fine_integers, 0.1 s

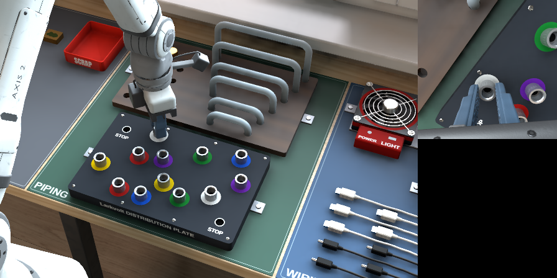R 535 -77 36, 0 0 -100, -81 -59 0, 21. Camera -251 -409 939, 64 19 -74, 27 -96 -1
53477,-7670,3588,27986,-14254,12,2063

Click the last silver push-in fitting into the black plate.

53483,-7678,3343,27984,-14254,13,0
